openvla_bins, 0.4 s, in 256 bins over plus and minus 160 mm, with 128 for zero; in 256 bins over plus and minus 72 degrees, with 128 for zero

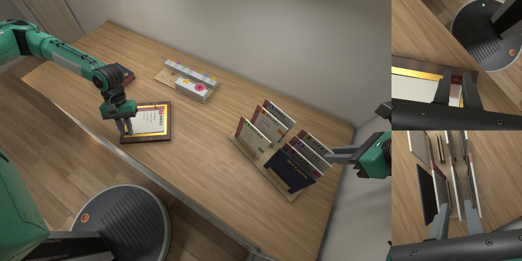R 363 63 479, -25 14 96, 80 -53 28, 24. L -259 6 691, 6 82 57, -100 9 -2, 18. Base. Camera 659, -3 -49 -87

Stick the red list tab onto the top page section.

129 145 158 127 127 129 56 127 134 142 130 128 130 37 128 128 128
